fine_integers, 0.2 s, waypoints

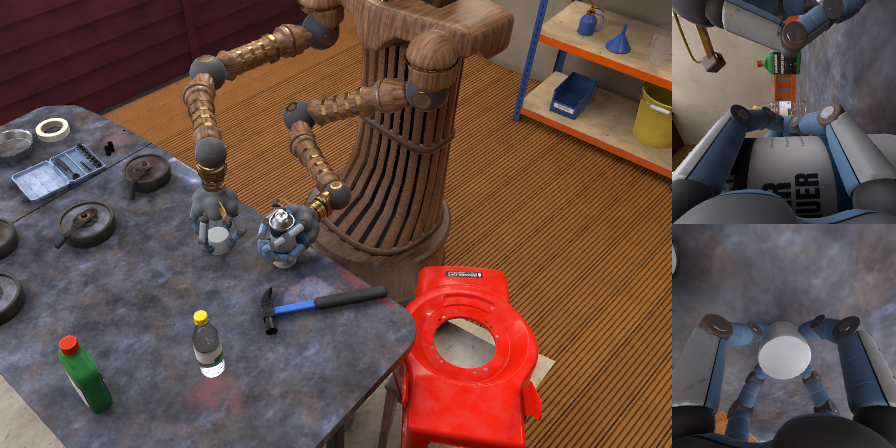R 783 124 762, 12 6 -99, 46 -89 0, 55, tips 0 -38 178, 38 1 178, -1 36 178, -38 0 178. L 742 288 819, 100 8 -3, 3 -71 -71, 2, tips 0 9 170, 9 0 170, 0 -13 170, -10 0 169. Camera 1372 1265 2064, -48 -52 -71, -74 67 0
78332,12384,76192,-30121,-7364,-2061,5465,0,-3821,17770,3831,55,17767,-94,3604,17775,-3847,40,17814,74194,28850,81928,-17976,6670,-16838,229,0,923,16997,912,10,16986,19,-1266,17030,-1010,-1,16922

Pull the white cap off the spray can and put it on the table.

78267,12404,74938,-30098,-7366,-2075,3970,0,-698,16095,-755,245,14931,92,-772,15020,742,23,15034,74197,28831,81868,-18038,6692,-16776,0,200,-1576,14804,-1586,1007,15087,416,-25,16296,1195,898,15408
